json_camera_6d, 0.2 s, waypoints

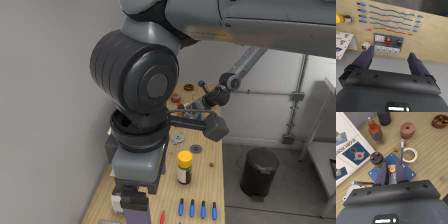R 118 -25 1223, -53 21 82, 69 -46 57, 23. L -28 125 363, 3 80 60, -17 60 -78, 94. Base. Camera 797, -3 -80 -60
{"right": {"position": [0.118, -0.025, 1.223], "rotation": [-0.493, -0.864, -0.101, 0.686, -0.458, 0.565], "gripper": 0.023}, "left": {"position": [-0.028, 0.125, 0.363], "rotation": [0.985, 0.081, -0.151, -0.169, 0.599, -0.783], "gripper": 0.094}, "base": [0.000, 0.000, 0.000]}

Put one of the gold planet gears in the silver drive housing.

{"right": {"position": [0.117, -0.025, 1.222], "rotation": [-0.493, -0.864, -0.100, 0.686, -0.457, 0.566], "gripper": 0.019}, "left": {"position": [-0.028, 0.125, 0.363], "rotation": [0.985, 0.081, -0.151, -0.169, 0.599, -0.783], "gripper": 0.094}, "base": [0.000, 0.000, 0.000]}
